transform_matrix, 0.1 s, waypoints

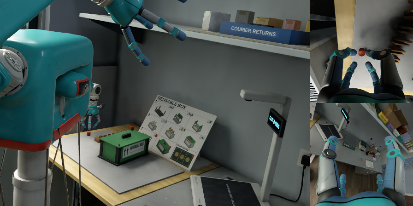R 409 -304 694, 75 51 -43, 54 -84 -4, 126, tips 0 -73 123, 72 0 123, 0 72 123, -72 0 123. L -49 776 63, 0 -1 -100, 97 26 0, 33, tips 0 23 123, 24 0 123, 0 -24 123, -23 0 123. Base. Camera 486 -1010 730, -10 96 -26, 98 14 12
right matrix: 0.381 0.543 0.748 0.409 0.201 -0.838 0.507 -0.304 0.903 -0.043 -0.428 0.694; gripper: 0.126; thumb: 0.000 -0.073 0.123; index: 0.072 0.000 0.123; middle: 0.000 0.072 0.123; ring: -0.072 0.000 0.123
left matrix: -0.258 0.966 0.000 -0.049 0.966 0.258 -0.013 0.776 -0.013 -0.003 -1.000 0.063; gripper: 0.033; thumb: 0.000 0.023 0.123; index: 0.024 0.000 0.123; middle: 0.000 -0.024 0.123; ring: -0.023 0.000 0.123
base: 0.000 0.000 0.000

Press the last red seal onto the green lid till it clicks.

right matrix: 0.380 0.543 0.749 0.409 0.201 -0.839 0.506 -0.304 0.903 -0.042 -0.428 0.694
left matrix: -0.258 0.966 -0.002 -0.050 0.966 0.258 -0.010 0.778 -0.009 -0.005 -1.000 0.047; gripper: 0.034; thumb: 0.000 0.021 0.122; index: 0.023 0.000 0.123
base: 0.000 0.000 0.001
